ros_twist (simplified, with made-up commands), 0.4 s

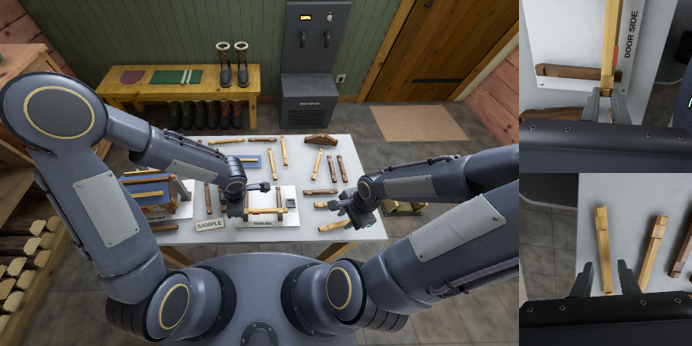R 278 -289 48, 0 0 -100, 97 22 0, 35. L 316 61 53, 0 0 -100, -100 0 0, 16. Base. Camera 42 -2 693, 55 -1 -83, -2 -100 0

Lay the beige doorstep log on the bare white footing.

right_twist: {linear: {x: 0.000, y: 0.001, z: -0.067}, angular: {x: 0.00, y: 0.00, z: 0.00}}
right_gripper: {position: 0.035}
left_twist: {linear: {x: 0.000, y: 0.001, z: -0.034}, angular: {x: 0.00, y: 0.00, z: -0.03}}
left_gripper: {position: 0.000}
cmd_vel: {linear: {x: 0.000, y: 0.000}, angular: {z: 0.000}}
